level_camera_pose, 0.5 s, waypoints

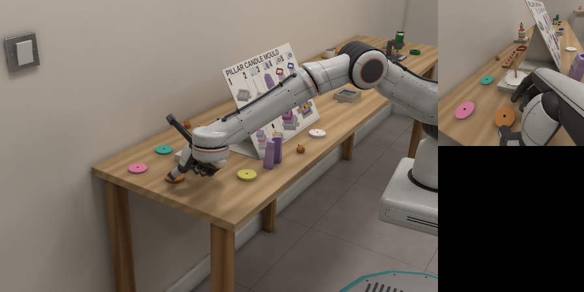R -111 706 1324, -56 76 32, 49 -1 87, 39, tips 22 25 168, 22 108 169, 9 62 105, -14 57 94, -30 55 85. Base. Camera 744, 0 43 90, 100 0 0
R472677581444576532549499587039t500500500i500500500m500500500r500500500l500500500 B500500500

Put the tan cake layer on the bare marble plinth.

R469683583444576532549499587039t500499501m500500501r500500501
